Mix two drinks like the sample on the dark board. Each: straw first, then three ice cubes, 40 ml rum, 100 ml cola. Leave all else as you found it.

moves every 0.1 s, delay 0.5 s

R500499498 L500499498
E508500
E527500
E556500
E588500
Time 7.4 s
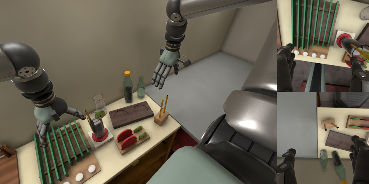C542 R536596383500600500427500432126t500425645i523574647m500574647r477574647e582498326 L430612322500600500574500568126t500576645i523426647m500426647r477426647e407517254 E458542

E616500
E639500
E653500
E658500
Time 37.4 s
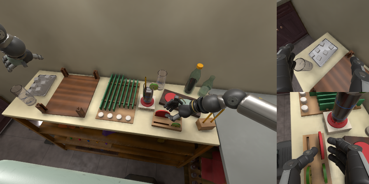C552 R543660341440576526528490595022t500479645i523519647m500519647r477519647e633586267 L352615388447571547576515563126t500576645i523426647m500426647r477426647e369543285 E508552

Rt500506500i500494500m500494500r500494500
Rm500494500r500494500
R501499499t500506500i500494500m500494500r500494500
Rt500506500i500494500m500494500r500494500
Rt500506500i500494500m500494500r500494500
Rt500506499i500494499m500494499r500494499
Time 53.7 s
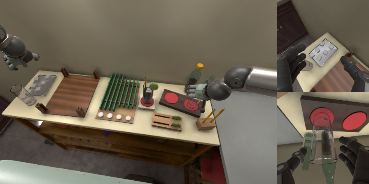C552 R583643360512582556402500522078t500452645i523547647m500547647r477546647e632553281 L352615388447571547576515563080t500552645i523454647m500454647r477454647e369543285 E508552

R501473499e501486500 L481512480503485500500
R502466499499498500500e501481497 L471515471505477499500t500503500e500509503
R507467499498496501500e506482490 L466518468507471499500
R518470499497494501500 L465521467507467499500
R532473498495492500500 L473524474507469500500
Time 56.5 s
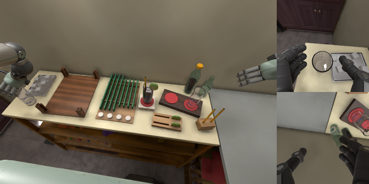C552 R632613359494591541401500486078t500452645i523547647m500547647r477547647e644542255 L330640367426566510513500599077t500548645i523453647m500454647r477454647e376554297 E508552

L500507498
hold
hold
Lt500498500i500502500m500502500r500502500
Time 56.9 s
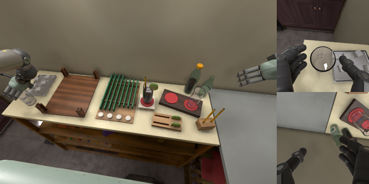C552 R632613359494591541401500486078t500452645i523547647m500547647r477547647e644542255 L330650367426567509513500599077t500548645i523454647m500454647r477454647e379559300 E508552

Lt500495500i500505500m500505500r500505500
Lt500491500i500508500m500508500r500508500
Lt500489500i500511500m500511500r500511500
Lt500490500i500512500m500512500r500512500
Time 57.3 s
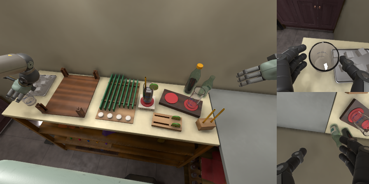C552 R632613358494591541401500486078t500452645i523547647m500547647r477547647e644542255 L330653367426567509513500599077t500548645i523454647m500454647r477454647e379560300 E508552

Lt500490500i500512500m500512500r500512500
Lt500498500i500505500m500505500r500505500
Lt500501500i500505500m500499500r500505500
Lt500494498i500501499m500503499r500501499
Lt500488498i500503499m500505499r500504499
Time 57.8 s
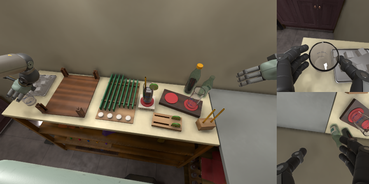C552 R632613358494591541401500486078t500452645i523547647m500547647r477547647e644542255 L330653367426567509513500599060t500540645i523462647m500462647r477462647e379560300 E508552

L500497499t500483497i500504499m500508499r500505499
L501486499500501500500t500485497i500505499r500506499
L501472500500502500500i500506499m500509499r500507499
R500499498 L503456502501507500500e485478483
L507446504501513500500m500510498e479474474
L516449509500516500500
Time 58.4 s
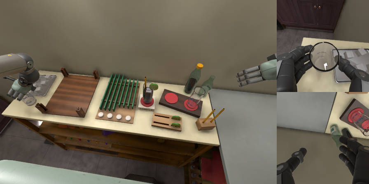C552 R632613358494591541401500486078t500452645i523547647m500547647r477547647e644542255 L330653367426567509513500599054t500537645i523469646m500466647r477468647e379560300 E508552

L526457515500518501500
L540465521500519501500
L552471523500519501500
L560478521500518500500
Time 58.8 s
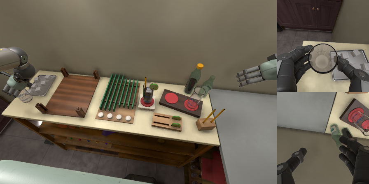C552 R631613358494591541401500486078t500452645i523547647m500547647r477547647e645542255 L331639368428567515520500598053t500536645i523470646m500465647r477469647e372551291 E508552

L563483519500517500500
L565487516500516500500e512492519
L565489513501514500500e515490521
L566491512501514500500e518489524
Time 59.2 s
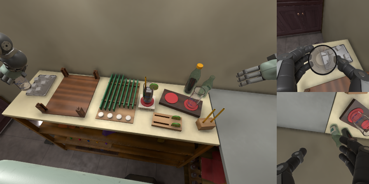C552 R632613359494591541401500486078t500452645i523547647m500547647r477547647e645542256 L344622377434567534546500589053t500535645i523471646m500465647r477469647e370547286 E508552

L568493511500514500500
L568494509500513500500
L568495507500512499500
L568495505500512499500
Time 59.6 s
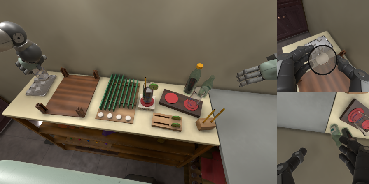C552 R631613359494591541401500486078t500452645i523547647m500547647r477547647e644542255 L372616386445567549566500575053t500535645i523471646m500465647r477469647e373543292 E508552

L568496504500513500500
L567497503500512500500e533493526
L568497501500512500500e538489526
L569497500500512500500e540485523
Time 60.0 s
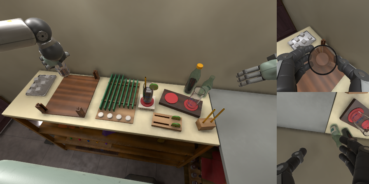C552 R631613358494591541401500486078t500452645i523547647m500547647r477547647e644542255 L401614391455567559580500560053t500535645i523471646m500465647r477469647e383540303 E508552

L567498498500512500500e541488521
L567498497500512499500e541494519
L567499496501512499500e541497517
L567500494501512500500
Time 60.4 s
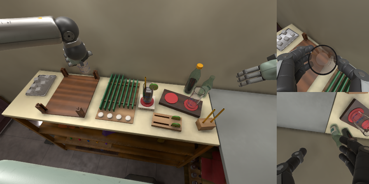C552 R631613358494591541401500486078t500452645i523547647m500547647r477547647e644542255 L431613394467567566590500545053t500535645i523471646m500465647r477469647e397537314 E508552

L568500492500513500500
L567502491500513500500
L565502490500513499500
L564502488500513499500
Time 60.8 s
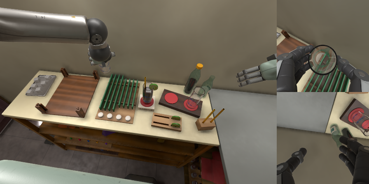C552 R631613358494591541401500486078t500452645i523547647m500547647r477547647e644542255 L460612394479567571596500528053t500535645i523471646m500465647r477469647e414533323 E508552

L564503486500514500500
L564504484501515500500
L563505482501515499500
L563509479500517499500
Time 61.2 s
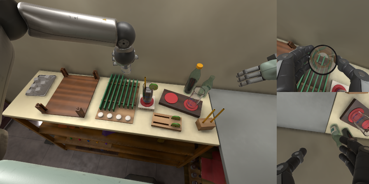C552 R631613358494591541401500486078t500452645i523547647m500547647r477547647e644542255 L494614391495567574600500507053t500535645i523471646m500465647r477469647e431534328 E508552

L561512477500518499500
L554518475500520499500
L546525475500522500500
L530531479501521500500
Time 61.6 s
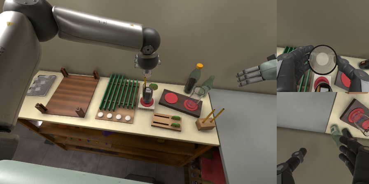C552 R631613358494591541401500486078t500452645i523547647m500547647r477547647e644542255 L519616387508567574599500488053t500535645i523471646m500465647r477469647e447537329 E508552

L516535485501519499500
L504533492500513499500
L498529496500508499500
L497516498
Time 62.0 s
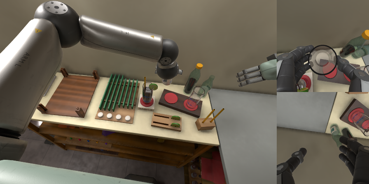C552 R631613358494591541401500486078t500452645i523547647m500547647r477547647e643542255 L545623377528567568592500462053t500535645i523471646m500465647r477469647e457541329 E508552

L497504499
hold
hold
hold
